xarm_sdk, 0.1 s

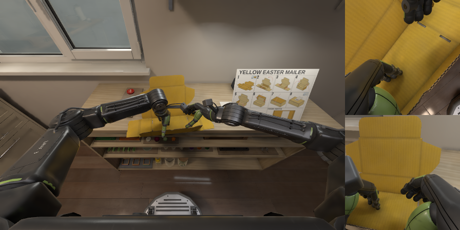R 467 -73 960, -1 64 -77, 100 2 1, 76, tips 15 1 124, 21 93 125, 4 92 126, -13 93 122, -28 94 107. L 453 36 890, -39 5 -92, -91 14 39, 96, tips 15 11 123, 21 -104 125, 4 -106 125, -12 -105 122, -28 -102 103. Base. Head 0 49. Camera 101 -1 1402, 66 0 -75, 0 -100 0
right.set_servo_cartesian([467.4, -72.8, 959.8, 179.5, -39.8, 91.5])
right.set_gripper_position(675)
right.move_thumb(15.1, 1.1, 124.3)
right.move_index(21.0, 92.7, 125.4)
right.move_middle(4.4, 91.9, 125.8)
right.move_ring(-12.7, 93.1, 121.5)
right.move_little(-28.1, 94.2, 107.2)
left.set_servo_cartesian([453.3, 36.3, 889.8, 156.8, -0.3, -98.5])
left.set_gripper_position(850)
left.move_thumb(15.2, 11.3, 123.0)
left.move_index(21.0, -103.8, 124.9)
left.move_middle(4.1, -105.9, 125.0)
left.move_ring(-12.3, -105.4, 122.0)
left.move_little(-27.7, -102.4, 103.3)
base.move(0.0, 0.0, 0.0)
head.move(-0.1, 48.6)

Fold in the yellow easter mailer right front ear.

right.set_servo_cartesian([470.5, -79.4, 960.3, 179.0, -38.3, 92.8])
right.set_gripper_position(661)
right.move_thumb(15.1, 4.2, 124.3)
right.move_index(21.0, 89.8, 125.4)
right.move_middle(4.4, 89.5, 125.3)
right.move_ring(-12.7, 90.1, 121.5)
right.move_little(-27.6, 89.7, 108.2)
left.set_servo_cartesian([446.1, 37.1, 879.9, 154.1, -0.4, -98.7])
left.move_thumb(15.2, 11.1, 123.9)
left.move_index(21.1, -106.2, 124.2)
left.move_middle(5.9, -100.8, 127.5)
left.move_ring(-12.3, -104.9, 122.0)
left.move_little(-28.0, -103.7, 102.4)
